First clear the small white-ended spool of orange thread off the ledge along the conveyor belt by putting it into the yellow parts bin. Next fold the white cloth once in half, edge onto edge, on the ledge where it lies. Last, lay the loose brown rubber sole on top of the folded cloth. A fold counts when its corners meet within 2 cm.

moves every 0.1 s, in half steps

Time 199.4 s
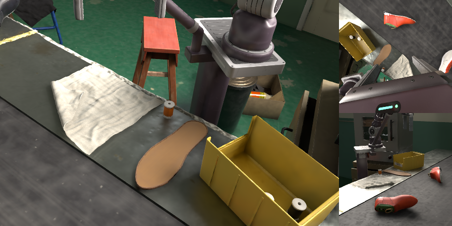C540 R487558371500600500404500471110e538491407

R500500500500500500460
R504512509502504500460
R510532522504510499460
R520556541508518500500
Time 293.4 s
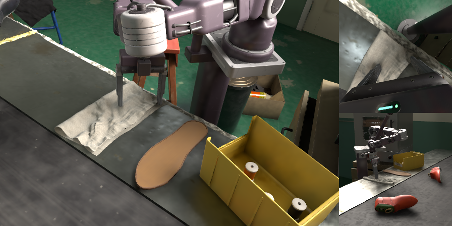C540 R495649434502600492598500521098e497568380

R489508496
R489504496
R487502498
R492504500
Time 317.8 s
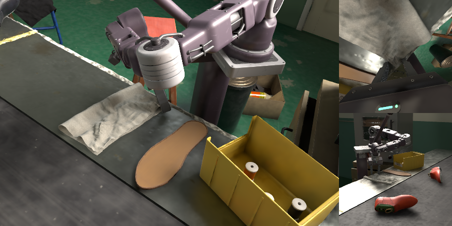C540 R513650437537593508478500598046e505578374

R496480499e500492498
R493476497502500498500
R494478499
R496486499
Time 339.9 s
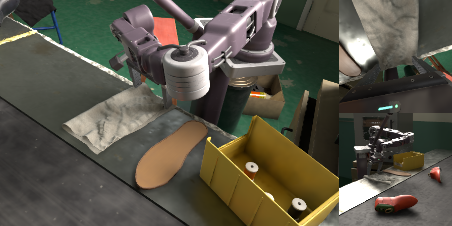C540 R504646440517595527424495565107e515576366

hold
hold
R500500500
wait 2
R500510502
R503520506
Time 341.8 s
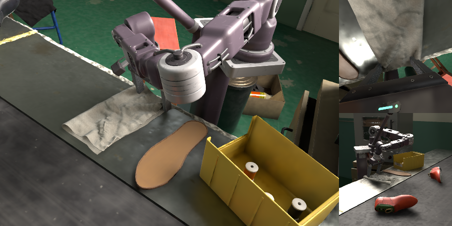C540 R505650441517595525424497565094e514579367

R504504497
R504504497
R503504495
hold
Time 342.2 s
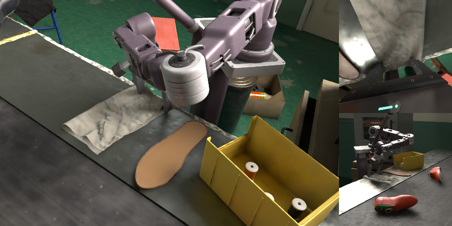C540 R506650440517595526424496565093e515579366

hold
hold
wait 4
R500504500500500500500
R500506500498500498497
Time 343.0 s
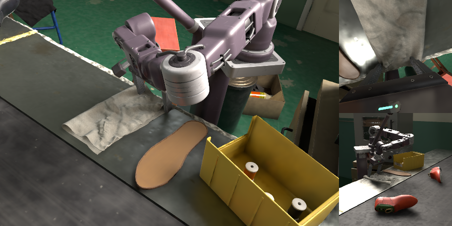C540 R506650440518595526424497565093e515579366

hold
R500504500500500500496
hold
R500504500502500502496
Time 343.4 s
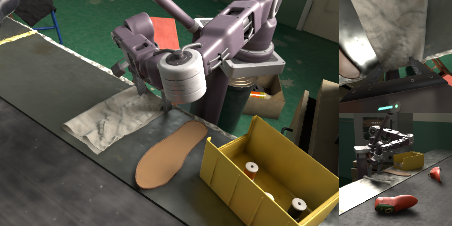C540 R506651440519595524424499565086e514579367

hold
R502504498500500502497
R504504497
R504504497
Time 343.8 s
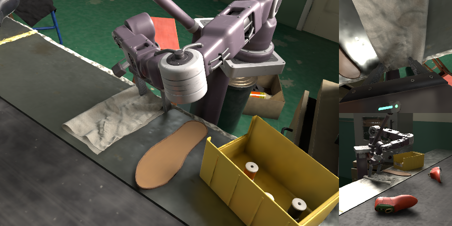C540 R506651440519595524424498565082e514579367

R504504497502500502500
R504504497e515512493
hold
hold
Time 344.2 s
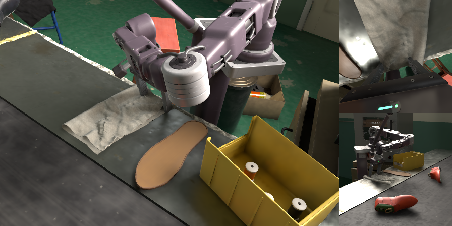C540 R507650439519595525424498565082e516580366

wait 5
R500504500500500500500
R500504500500500500497
R500504500500500500500
hold
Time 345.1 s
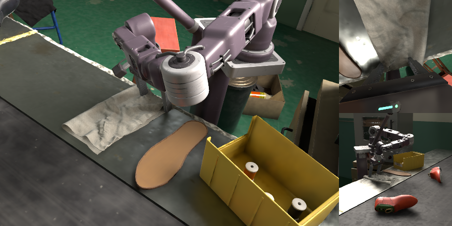C540 R507651439520595524424499565079e515580366

R500504500500500502497
hold
hold
R500504500500500500497
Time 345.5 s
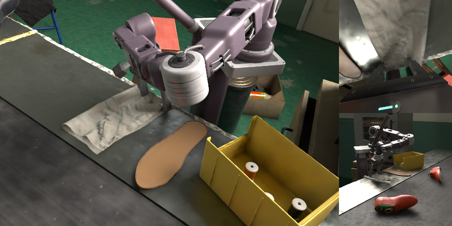C540 R507651439519595524424499565076e515579366

R502504500
R502504498502500502497
R504504497
R504504497
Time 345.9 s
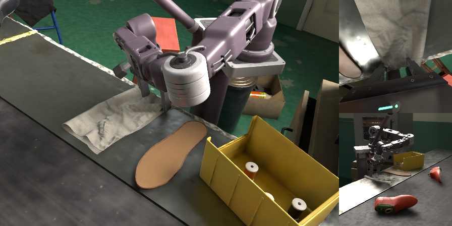C540 R507651439519595524424499565070e516579366

R506504497
hold
R504504497
R502504498
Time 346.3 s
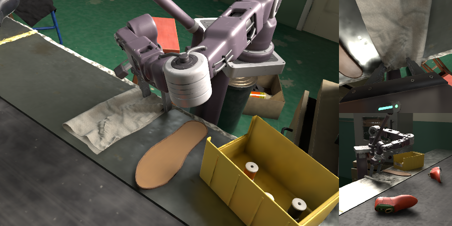C540 R508651439519595524424499565070e516579365

hold
hold
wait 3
R500502498503500506500
R500498498506500509500
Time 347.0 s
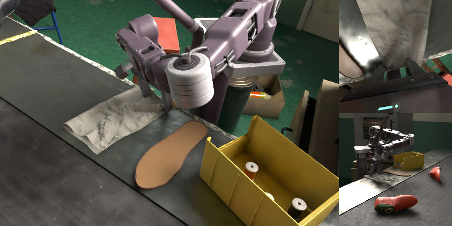C540 R508650438518595525424497565071e517579365

R500490500
R500482500502500502500
R500476500500500498500
R500478500
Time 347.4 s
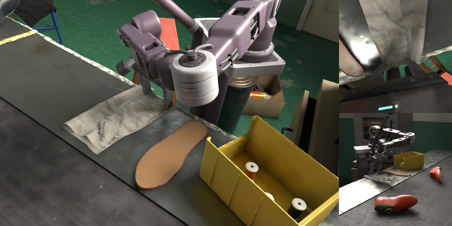C540 R508647438517595526424495565071e519577364

R500486502
hold
R500500500
hold
hold
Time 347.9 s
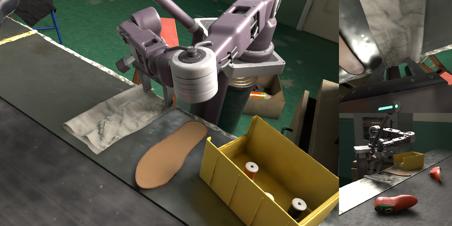C540 R508646438517595526424495565071e518576364

hold
R507506495498500498489
R513512491
R513518491e511518496
R509520494500500498500
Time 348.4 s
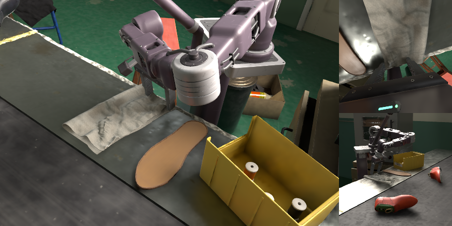C540 R509647437517595526424496565071e520577363

R506520497
R502516500498500498500
R500510500498500498500
hold
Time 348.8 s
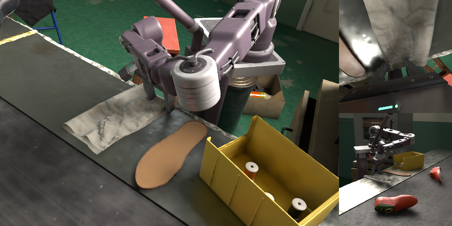C540 R510651437519595525424498565060e519579364

hold
R500504500500500500496
hold
hold
hold
